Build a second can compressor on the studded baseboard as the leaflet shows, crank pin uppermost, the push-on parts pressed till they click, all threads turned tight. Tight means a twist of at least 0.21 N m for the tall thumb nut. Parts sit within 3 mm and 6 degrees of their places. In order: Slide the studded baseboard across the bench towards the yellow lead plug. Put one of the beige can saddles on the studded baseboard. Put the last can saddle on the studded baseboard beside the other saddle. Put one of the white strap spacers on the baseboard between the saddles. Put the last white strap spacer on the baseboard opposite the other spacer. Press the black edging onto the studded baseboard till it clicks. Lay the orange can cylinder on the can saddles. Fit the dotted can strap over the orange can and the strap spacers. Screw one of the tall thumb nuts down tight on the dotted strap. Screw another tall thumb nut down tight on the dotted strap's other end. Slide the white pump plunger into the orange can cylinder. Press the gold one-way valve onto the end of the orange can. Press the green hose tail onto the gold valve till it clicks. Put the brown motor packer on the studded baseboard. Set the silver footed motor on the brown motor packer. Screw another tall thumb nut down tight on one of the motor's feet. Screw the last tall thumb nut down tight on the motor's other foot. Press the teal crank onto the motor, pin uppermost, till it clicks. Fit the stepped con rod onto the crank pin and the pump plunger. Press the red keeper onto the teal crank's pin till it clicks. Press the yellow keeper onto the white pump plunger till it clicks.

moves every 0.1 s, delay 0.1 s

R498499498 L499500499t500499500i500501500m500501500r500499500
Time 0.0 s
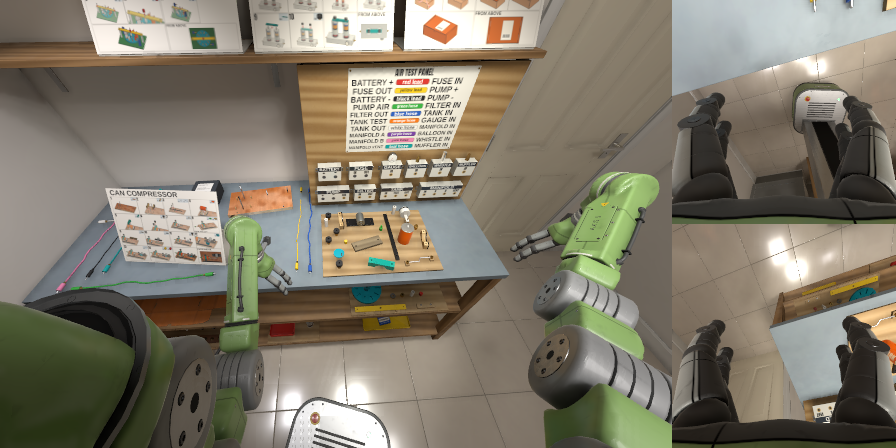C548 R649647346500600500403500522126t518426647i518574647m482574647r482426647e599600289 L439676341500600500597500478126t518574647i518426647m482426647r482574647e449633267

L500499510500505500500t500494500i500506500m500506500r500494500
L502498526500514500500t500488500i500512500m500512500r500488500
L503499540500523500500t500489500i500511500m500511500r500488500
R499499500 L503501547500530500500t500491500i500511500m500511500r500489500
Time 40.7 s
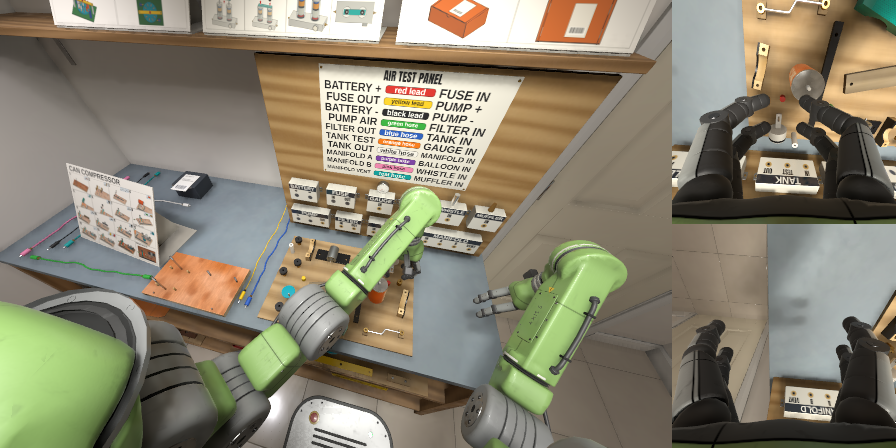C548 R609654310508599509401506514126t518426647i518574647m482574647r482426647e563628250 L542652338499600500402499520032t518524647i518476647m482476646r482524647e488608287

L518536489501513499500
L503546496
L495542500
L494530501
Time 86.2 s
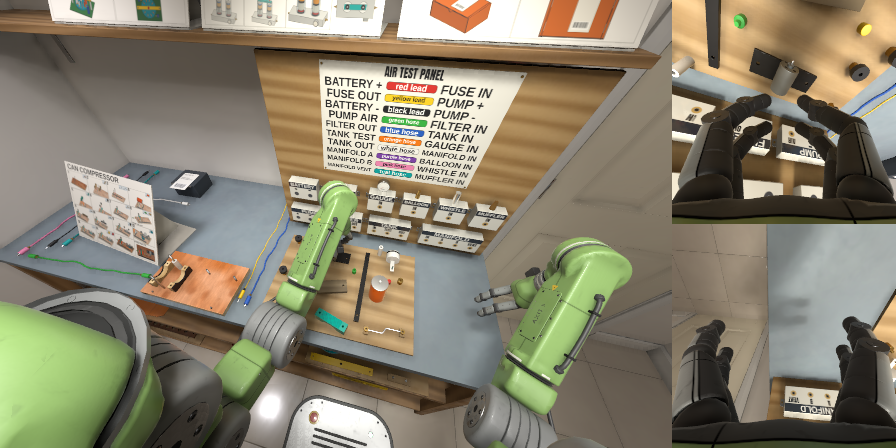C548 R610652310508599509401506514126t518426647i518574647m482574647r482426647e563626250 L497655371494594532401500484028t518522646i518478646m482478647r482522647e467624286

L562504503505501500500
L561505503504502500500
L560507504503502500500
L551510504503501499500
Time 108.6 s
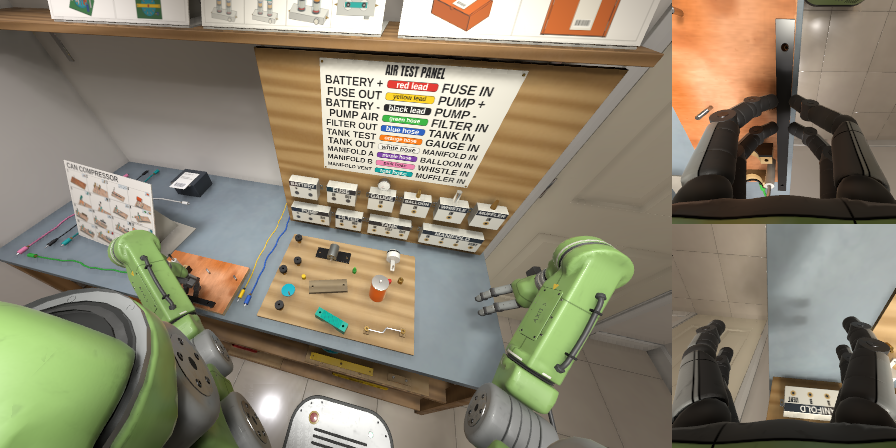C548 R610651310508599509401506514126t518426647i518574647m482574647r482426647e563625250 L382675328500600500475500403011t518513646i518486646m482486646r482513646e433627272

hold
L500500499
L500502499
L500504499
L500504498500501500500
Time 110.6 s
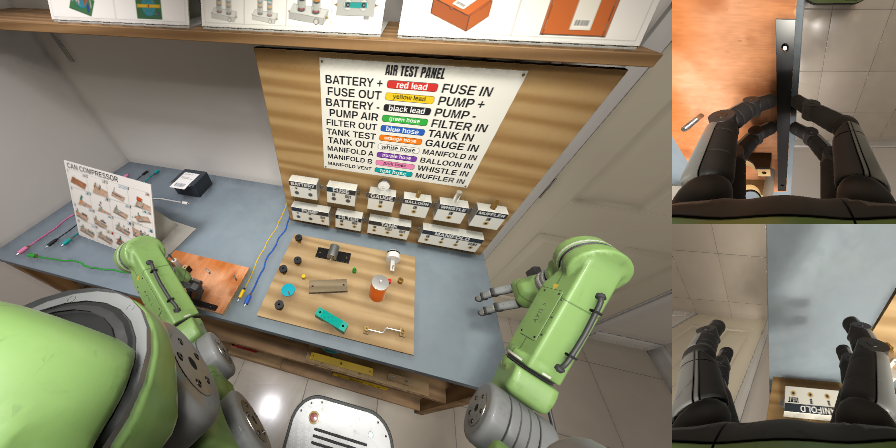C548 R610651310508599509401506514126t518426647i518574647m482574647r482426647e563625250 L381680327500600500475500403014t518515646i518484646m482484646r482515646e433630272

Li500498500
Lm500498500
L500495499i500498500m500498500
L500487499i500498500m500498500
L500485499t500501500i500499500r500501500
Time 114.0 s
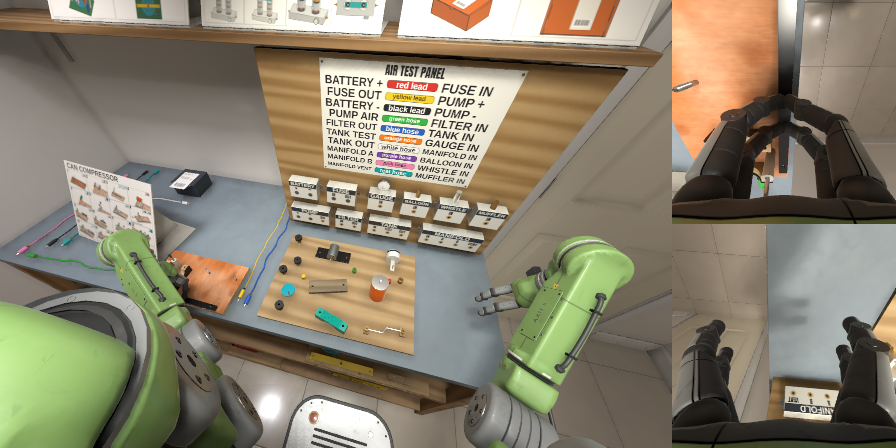C548 R610651310508599509401506514126t518426647i518574647m482574647r482426647e563625250 L372676330500600500475500403000t519506646i518495646m482496646r482507646e426626277

L523463521502504502500t500528501i500468501m500467501r500531501
L537468524502505502500t500528500i500468501m500468501r500530501e514490506
L547476524502505502500t500517499e519495503
L554482523503505503500e523497499
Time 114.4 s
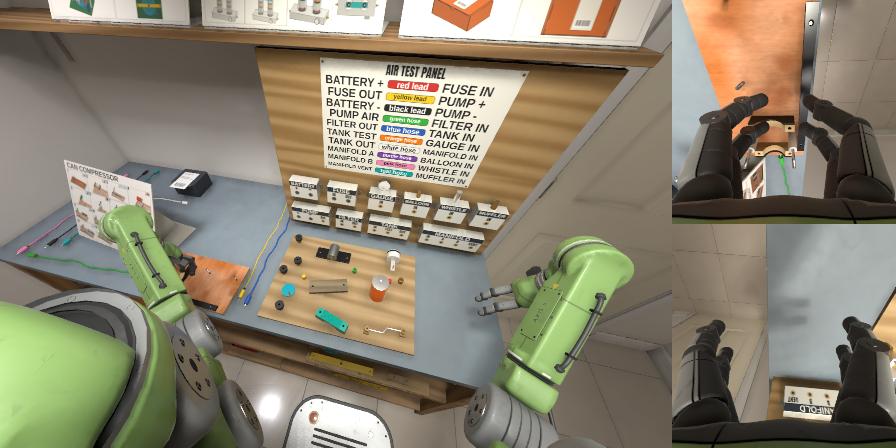C548 R610651310508599509401506514126t518426647i518574647m482574647r482426647e564625250 L380662339496600503470502405047t519532647i518469648m482469648r482532647e429620279

L556486521503505503500e524499497
L557489518503506502500
L558491516503506502500
L559492514502505503500
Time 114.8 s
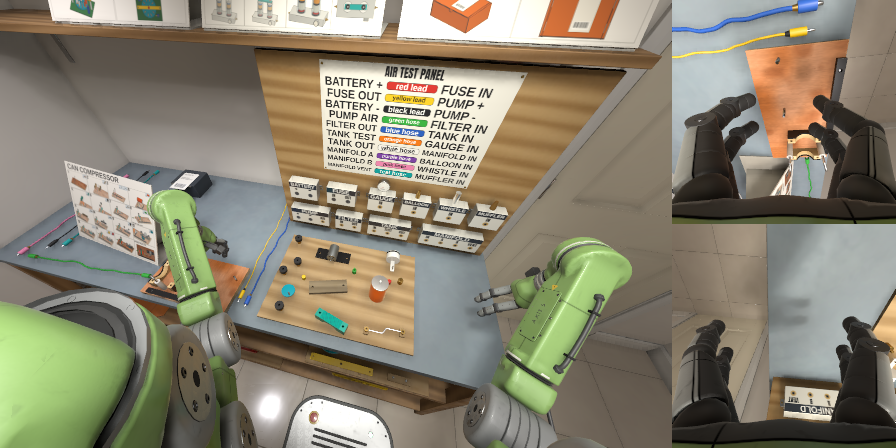C548 R610652310508599509401506514126t518426647i518574647m482574647r482426647e563626250 L403656348492599508462504407063t519540646i518461647m482461647r482539646e439621278

L560493512502505503500
L560494510503505502500
L561495507503505502500
L561495504502505503500e517500497
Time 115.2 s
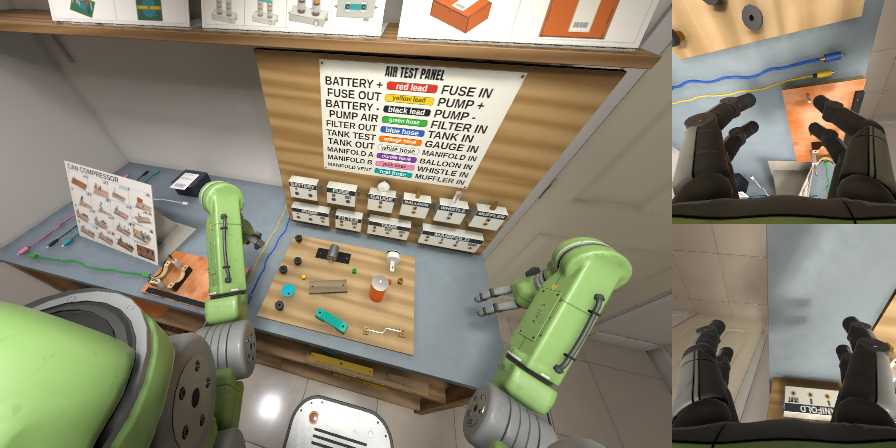C548 R610652310508599509401506514126t518426647i518574647m482574647r482426647e563626250 L428653354487598512455505411063t519540646i518461647m482461647r482540646e447620276

L561496502502505503500e516500499
L560497499502505502500e516499499
L560497497502505502500e516498500
L561497494502505503500e517498500
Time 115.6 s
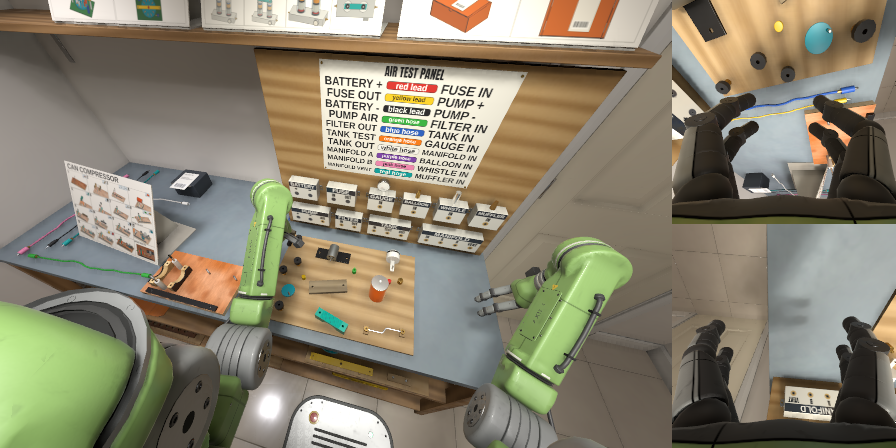C548 R610652310508599509401506514126t518426647i518574647m482574647r482426647e563626250 L453651356483597516449505414063t519540646i518461647m482461647r482540646e454619275

L560497492502505503500
L560497489502505503500
L559497487502506503500
L558498485502506503500
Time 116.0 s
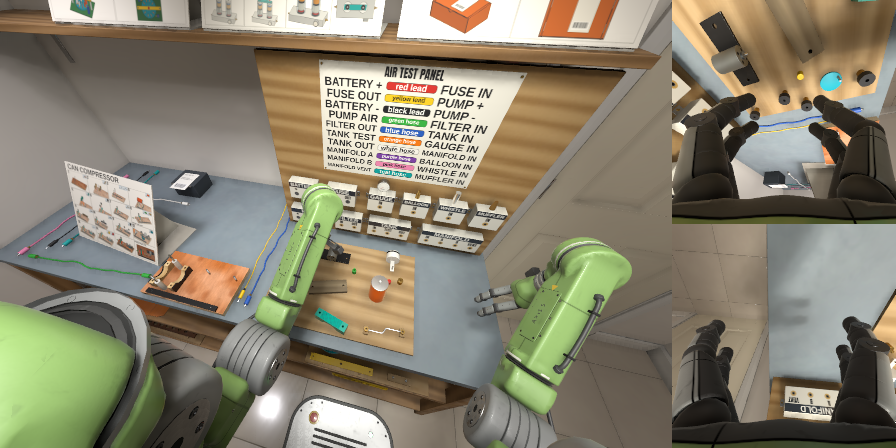C548 R610652310508599509401506514126t518426647i518574647m482574647r482426647e563626250 L479650353479596520443505418063t519540646i518461647m482461647r482540646e462618275

L558499484502505503500
L558499482502505504500
L557499480502506504500e529493503
L556501479501506504500e530495502
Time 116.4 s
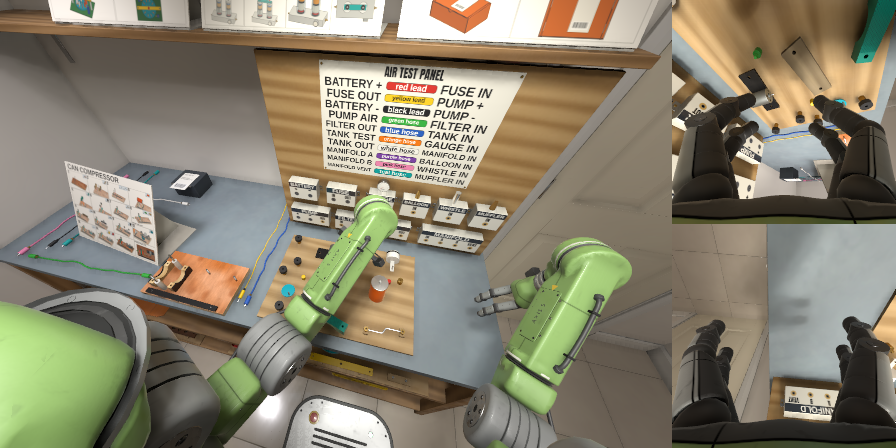C548 R610652310508599509401506514126t518426647i518574647m482574647r482426647e563626250 L504650347474593525436503423063t519540646i518461647m482461647r482540646e472614276

L552503479501506504500
L540507482501505503500
L525510486501503502500
L510508493
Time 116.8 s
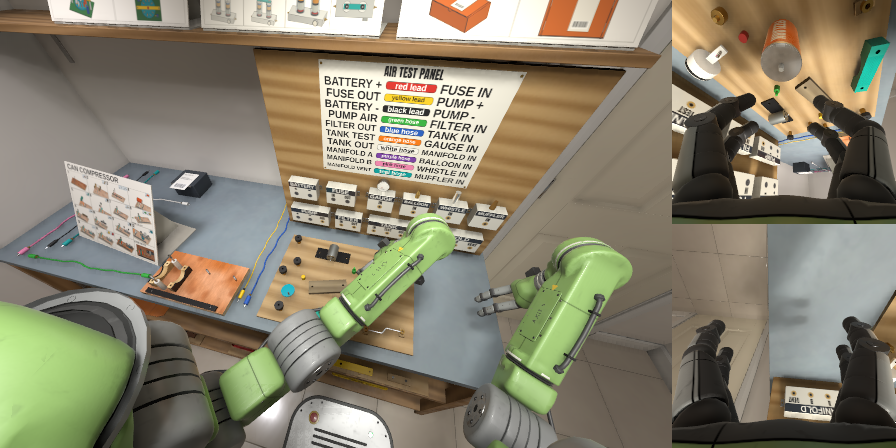C548 R609652310508599509401506514126t518426647i518574647m482574647r482426647e562626250 L525651339470591529430500428063t519540646i518460647m482461647r482540646e483612276

L501503497500501499500
L498500499
hold
hold
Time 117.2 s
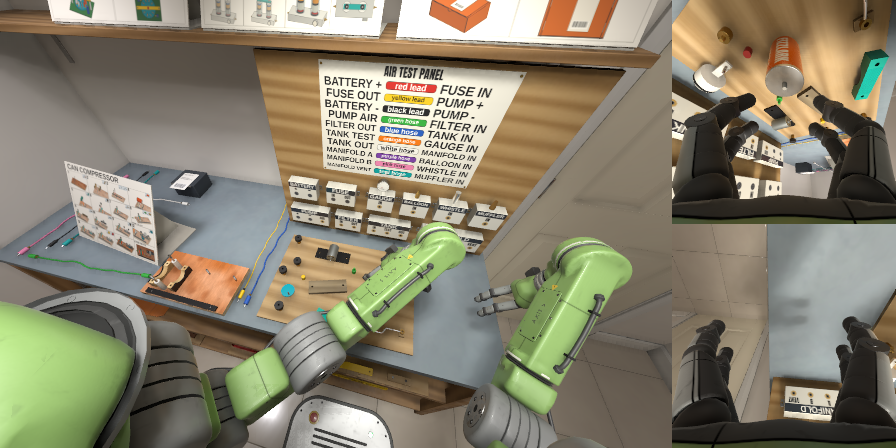C548 R609652310508599509401506514126t518426647i518574647m482574647r482426647e563626250 L528653337470591530429500429063t519540646i518460647m482461647r482540646e485613275

hold
hold
L498499500
L497499500
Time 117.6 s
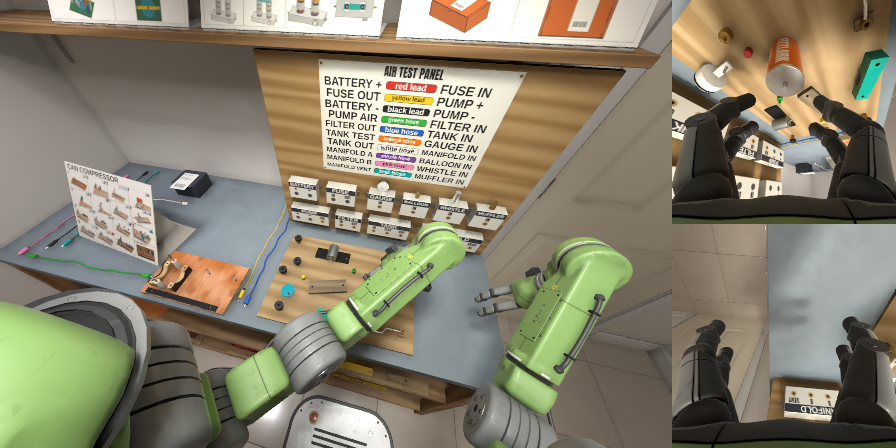C548 R609652310507599509401506514126t518426647i518574647m482574647r482426647e563626250 L528653337470591530429500429063t519540646i518460647m482461647r482540646e485613275

hold
hold
hold
L503505495507500506500
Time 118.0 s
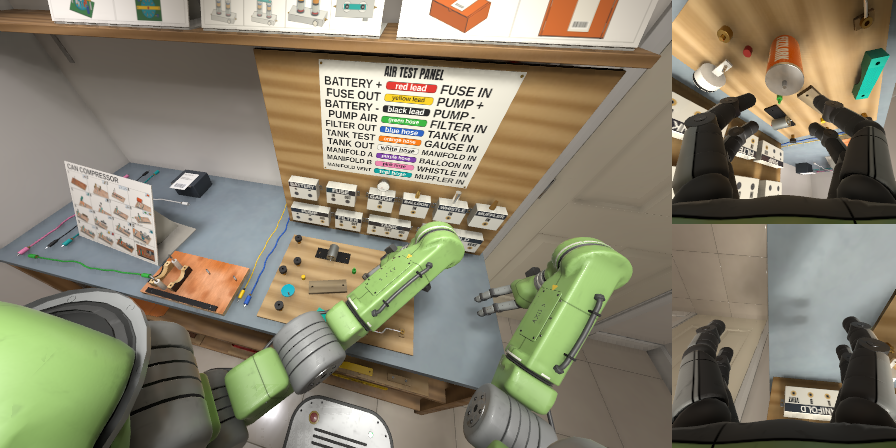C548 R610652310508599509401506514126t518426647i518574647m482574647r482426647e563626250 L528653337470591530429500429063t519540646i518460647m482461647r482540646e485613276

L507510491513500512500
L509514489518500518500
L509516490520500520500
L505518494519500518500
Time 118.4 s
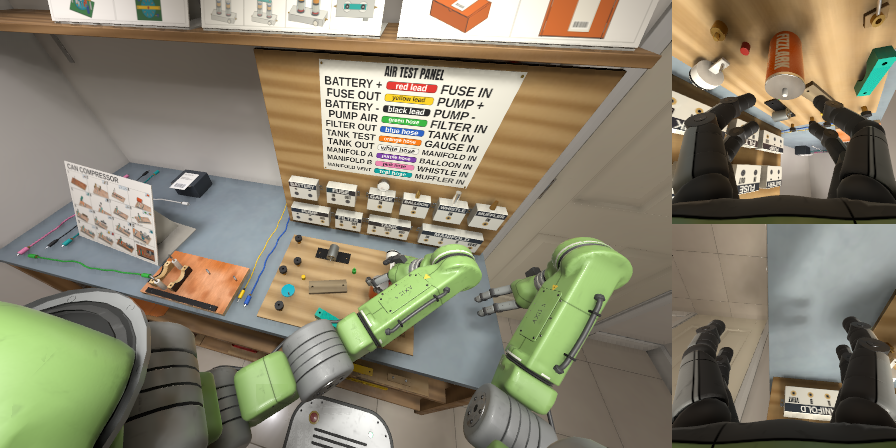C548 R610652310508599509401506514126t518426647i518574647m482574647r482426647e563626250 L530656335457579543429500429063t519540646i518460647m482461647r482540646e490615272

L499517499516501514500
L493515504509501508500
L490511507
L492505505
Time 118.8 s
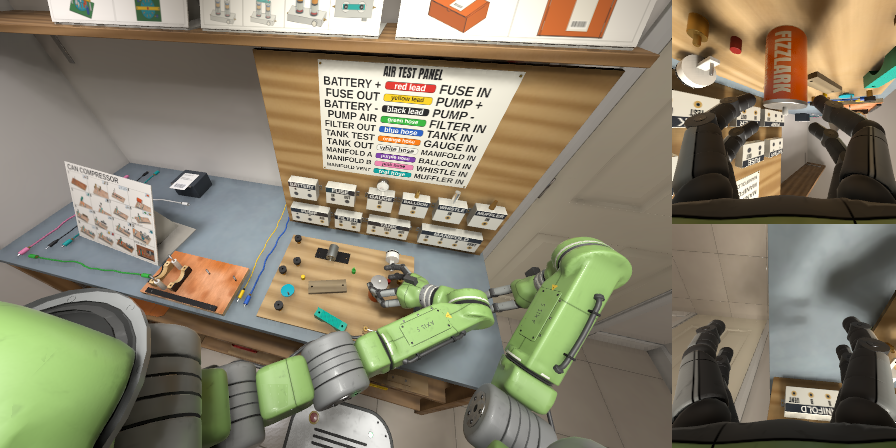C548 R609652310507599509401506514126t518426647i518574647m482574647r482426647e562626250 L530663335442557558429500429063t519540646i518460647m482461647r482540646e495620270

hold
hold
hold
hold
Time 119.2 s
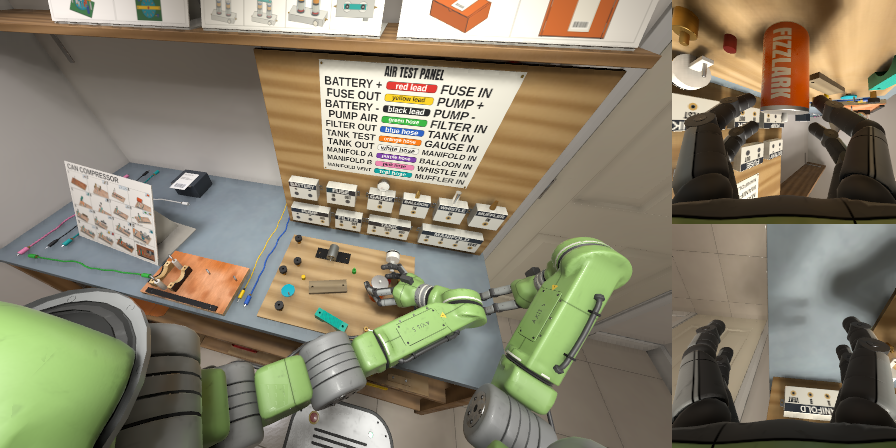C548 R609652310508599509401506514126t518426647i518574647m482574647r482426647e563626250 L529664337442557558429500430063t519540646i518460647m482461647r482540646e494621270

Lt500497500i500503500m500503500r500497500
Lt500495500i500505500m500505500r500495500
Li500505500m500505500r500495500
Lt500495500i500505500m500505500r500495500
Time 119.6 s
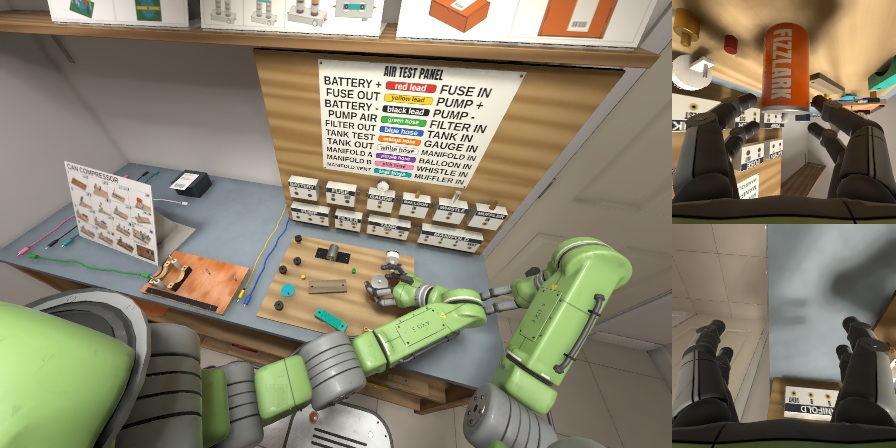C548 R609652310507599509401506514126t518426647i518574647m482574647r482426647e563626250 L529664337442557558429500430059t519537646i518463647m482463647r482537646e494621270

Lt500495500i500505500m500505500r500495500
Li500505500m500505500r500495500
Lt500501500i500501500m500505500r500495500
Lt500501500m500505500r500495500
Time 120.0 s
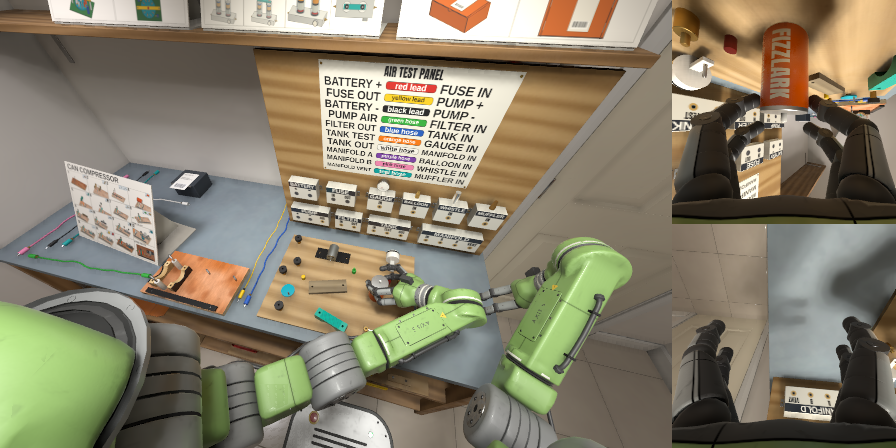C548 R609652310507599509401506514126t518426647i518574647m482574647r482426647e563626250 L529664337442557558429500430050t519533646i518467647m482469647r482532647e494621270

Lm500505500r500495500
Lm500505500r500495500
Lm500505500r500495500
Lm500505500r500495500
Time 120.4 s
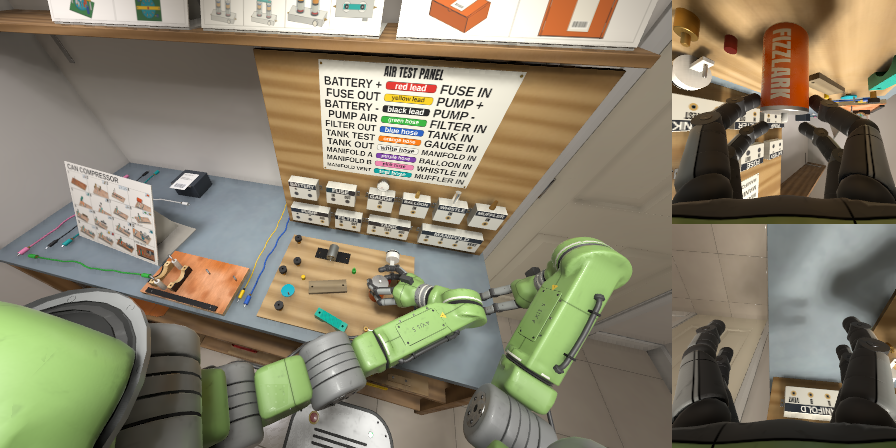C548 R609652310507599509401506514126t518426647i518574647m482574647r482426647e563626250 L529664337442557558429500430051t519534646i518467647m482474647r482526647e494621270

Lm500505500r500495500
Lm500505500r500495500
Lm500505500r500495500
Lm500505500r500495500
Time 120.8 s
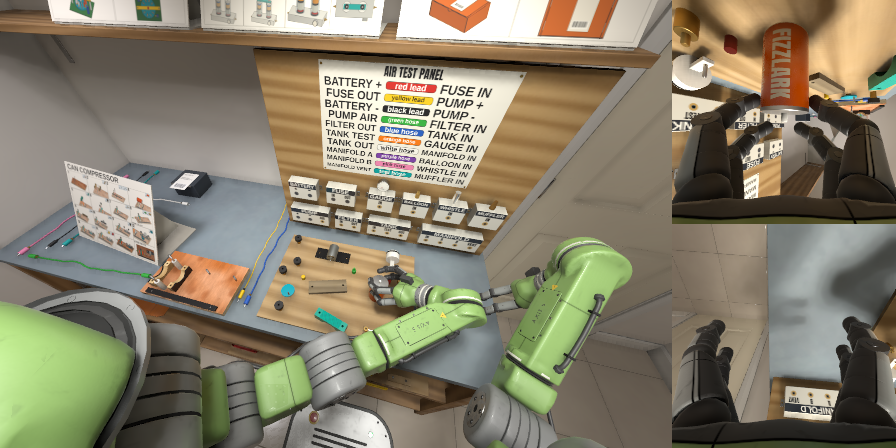C548 R609652310507599509401506514126t518426647i518574647m482574647r482426647e563626250 L529664337442557558429500430051t519534646i518467647m482480647r482520647e494621270

Lm500506500r500495500
Lm500506500r500495500
Lm500506500r500495500
Lm500506500r500495500
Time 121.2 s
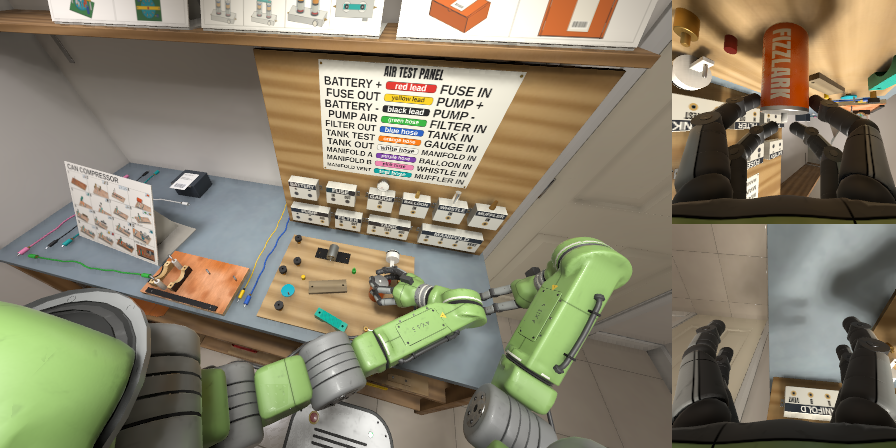C548 R609652310507599509401506514126t518426647i518574647m482574647r482426647e563626250 L529664337442557558429500430051t519534646i518467647m482487647r482514647e494621270

Lm500506500r500495500
Lm500506500r500495500
Lr500495500
Lt500497500i500505499m500505498r500496498
